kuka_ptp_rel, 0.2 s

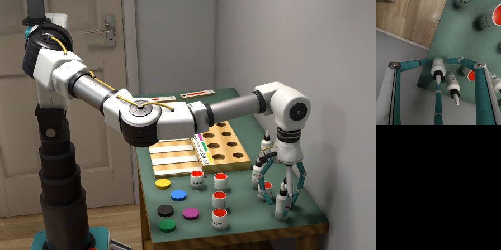R joints 72 48 -59 66 71 -97 -73, 671 -487 44, 0 0 -100, 6 100 0, 53, tips 0 -33 200, 29 16 199, -29 17 199. Torso joints 326. Base. Camera 316 -1632 842, 8 90 -43, 100 -9 -1

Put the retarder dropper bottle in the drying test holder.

PTP_REL {A1 -0.05, A2 0.05, A3 0.03, A4 0.14, A5 0.02, A6 -0.03, A7 0.08}
GRIP(50.7)
SET_thumb({thumb_x 0.0, thumb_y 3.2, thumb_z 0.0})
SET_index({index_x -2.3, index_y -1.2, index_z -0.1})
SET_middle({middle_x 2.3, middle_y -1.2, middle_z -0.1})
